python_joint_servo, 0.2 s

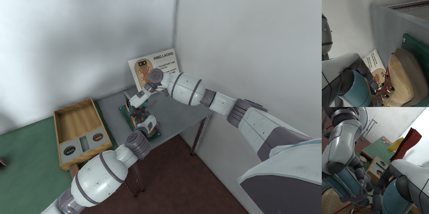R joints 58 40 -53 88 102 -72 -73, 654 -108 945, 5 21 -98, -22 96 19, 0, tips 24 49 134, 28 66 136, 9 56 79. L joints 40 22 -67 113 -21 -57 -14, 622 -118 946, 89 23 -40, -25 97 -2, 7, tips 21 -38 153, 24 -78 155, 9 -55 93. Torso joints 554. Base. Head -23 45. Camera 122 -32 1536, 64 -28 -71, -40 -92 0
right.servo_j([1.011, 0.697, -0.924, 1.539, 1.777, -1.262, -1.280])
right.gripper.move(0.000)
right.move_thumb(0.024, 0.049, 0.134)
right.move_index(0.028, 0.066, 0.136)
right.move_middle(0.009, 0.056, 0.079)
left.servo_j([0.697, 0.378, -1.166, 1.981, -0.373, -0.988, -0.249])
left.gripper.move(0.007)
left.move_thumb(0.021, -0.038, 0.153)
left.move_index(0.024, -0.078, 0.155)
left.move_middle(0.009, -0.055, 0.093)
torso.move(0.554)
base.move(0.000, 0.000, 0.000)
head.move(-0.407, 0.792)

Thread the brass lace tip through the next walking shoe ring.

right.move_thumb(0.025, 0.056, 0.130)
right.move_index(0.029, 0.058, 0.132)
left.servo_j([0.697, 0.379, -1.166, 1.980, -0.374, -0.987, -0.249])
left.gripper.move(0.002)
left.move_thumb(0.021, -0.042, 0.153)
left.move_index(0.025, -0.072, 0.155)
head.move(-0.405, 0.793)
